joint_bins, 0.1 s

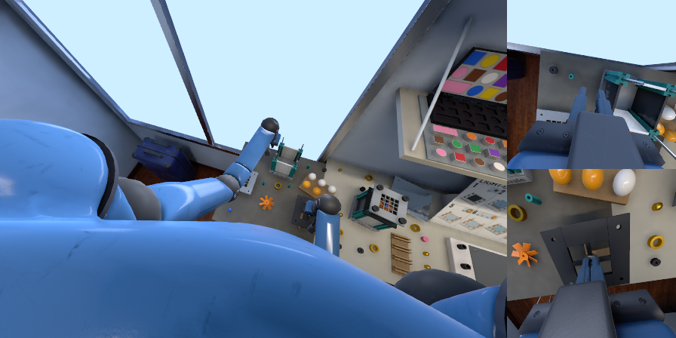R joints -5 -20 118 -1 -92 8, 331 -195 127, 10 0 -99, -5 -100 0, 5. L joints -15 25 72 -4 -80 12, 631 77 169, 29 -2 -96, -7 -100 0, 21. Torso joints 830. Base. Camera 89 17 936, 43 12 -89, 28 -96 0

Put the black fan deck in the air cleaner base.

120 134 134 126 123 135 0 135 127 126 130 132 122 56 128 128 128 128
